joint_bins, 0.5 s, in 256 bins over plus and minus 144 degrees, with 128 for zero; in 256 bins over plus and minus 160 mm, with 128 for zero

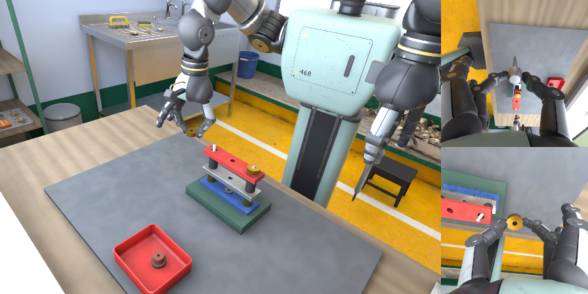R joints 134 29 -127 107 -67 32 -117, 515 -181 175, 0 -1 -100, 16 -99 1, 23, tips 0 -21 145, 23 84 143, 0 20 146, -23 84 143. L joints 148 28 -131 99 -75 47 -39, 518 213 296, 1 -1 -100, 99 -13 1, 20, tips 0 21 145, 23 -78 145, 0 -17 146, -23 -78 145. Torso joints 672. Base. Camera 998 221 532, -71 -46 -54, -59 81 8

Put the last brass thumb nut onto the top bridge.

130 122 128 129 133 131 101 17 128 128 128 128 125 129 128 128 128 128 128 128 128 128 128 128 128 128 128 11 128 128 128 128 128 128 128 128 128 128 128 128 128 128 128 128
